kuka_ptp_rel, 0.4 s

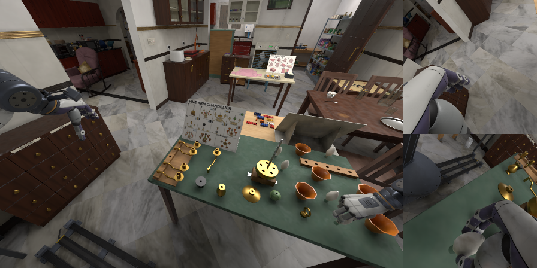R joints 34 85 -67 65 136 -77 -126, 335 -587 858, 0 0 -100, 4 100 0, 28, tips 15 24 124, 24 68 125, 6 67 125, -10 42 56, -22 42 51. L joints 66 77 -42 110 66 -81 38, 541 420 1178, 9 1 -100, -98 -17 -9, 96, tips 15 12 123, 21 -106 124, 4 -106 125, -13 -107 122, -28 -104 102. Torso joints 755. Base. Head 0 40. Camera 135 0 1477, 77 0 -64, 0 -100 0

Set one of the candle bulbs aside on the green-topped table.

R: PTP_REL {A1 -0.18, A2 -1.28, A3 -0.19, A4 -0.57, A5 -1.66, A6 0.93, A7 0.80}
R: GRIP(13.5)
